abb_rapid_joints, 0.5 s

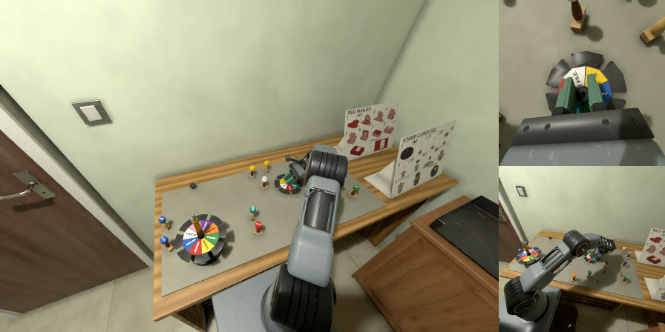R joints 42 56 69 33 81 43, 505 -267 44, 10 63 -77, 99 -14 1, 20. Torso joints 489. Base. Camera 18 135 674, 70 -27 -66, -37 -93 0
MoveAbsJ [42.1,55.5,69.2,32.7,81.5,43.2], vmax, fine, tool0;
g_MoveTo 20.4;
Set_torso [488.8];
Set_base [0.0,0.0,0.0];

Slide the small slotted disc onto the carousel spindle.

MoveAbsJ [39.8,36.6,89.6,28.4,83.5,36.9], vmax, fine, tool0;
g_MoveTo 0.0;
